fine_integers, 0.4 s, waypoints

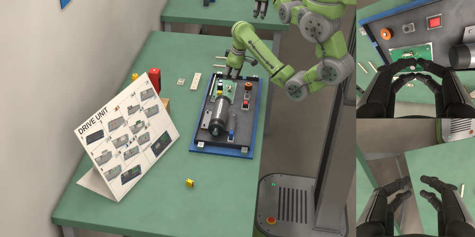R 311 -588 157, 1 0 -100, 17 99 1, 19, tips 18 -18 146, 18 18 147, -18 17 147, -18 -17 146. L 394 -3 132, 16 -20 -97, 24 96 -15, 0, tips 18 9 144, 18 -7 142, -18 -7 142, -18 7 142. Base. Camera 247 1752 1246, 17 -78 -61, -98 -20 -2
31135,-58799,15655,2665,31236,73,1944,1835,-1761,14625,1842,1784,14660,-1842,1697,14680,-1842,-1709,14617,39361,-277,13200,3389,29269,-2632,19,1826,942,14354,1842,-676,14184,-1842,-717,14240,-1842,702,14244,0,0,0

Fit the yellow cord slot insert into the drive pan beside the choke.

27989,-63182,16806,3809,31185,14,1953,1835,-1769,14624,1842,1794,14655,-1842,1660,14666,-1842,-1674,14603,43893,8503,14021,3821,29212,-2130,2007,1825,1814,14697,1842,-1801,14690,-1842,-1791,14710,-1842,1853,14717,1,0,1
